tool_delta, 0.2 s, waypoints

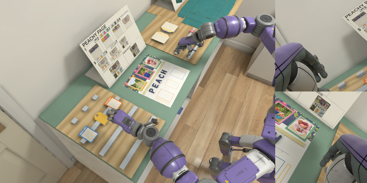R 279 875 890, 5 100 -3, -86 6 51, 29, tips 15 17 124, 15 77 125, 6 44 74, -10 40 66. L -116 843 438, -60 70 37, 60 71 -37, 20, tips 15 -30 125, 24 -65 125, 6 -65 125, -10 -40 66. Base. Camera 947, 0 82 57, 100 0 0

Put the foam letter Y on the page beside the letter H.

R451490497505500497501t500501500i499501501m500500499r500500499 L500500500500500501501t500501500i500500500m500501500r500500501 B500500500
